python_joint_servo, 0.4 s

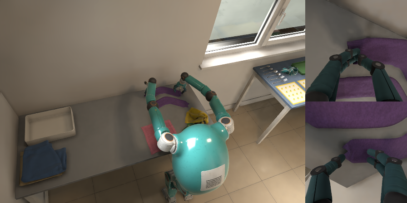R joints 100 37 -56 48 71 -87 -27, 700 -177 45, 14 1 -99, 55 83 8, 53, tips 0 -35 146, 12 34 147, -12 34 147. L joints 110 25 -77 27 -95 73 -45, 747 123 43, 26 1 -97, 32 -95 7, 0, tips 0 2 145, 12 2 146, -12 -6 147. Torso joints 403. Base. Camera -547 643 1567, 60 -26 -76, -33 -94 7
right.servo_j([1.739, 0.654, -0.976, 0.834, 1.239, -1.523, -0.469])
right.gripper.move(0.053)
right.move_thumb(0.000, -0.035, 0.146)
right.move_index(0.012, 0.034, 0.147)
right.move_middle(-0.012, 0.034, 0.147)
left.servo_j([1.920, 0.442, -1.351, 0.463, -1.661, 1.266, -0.786])
left.gripper.move(0.000)
left.move_thumb(0.000, 0.002, 0.145)
left.move_index(0.012, 0.002, 0.146)
left.move_middle(-0.012, -0.006, 0.147)
torso.move(0.403)
base.move(0.000, 0.000, 0.000)

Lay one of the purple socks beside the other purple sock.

right.servo_j([1.781, 0.596, -0.992, 0.710, 1.239, -1.552, -0.523])
right.gripper.move(0.052)
left.servo_j([1.920, 0.442, -1.351, 0.462, -1.661, 1.266, -0.787])
left.move_thumb(0.000, -0.012, 0.138)
left.move_index(0.012, 0.010, 0.141)
left.move_middle(-0.012, 0.006, 0.142)
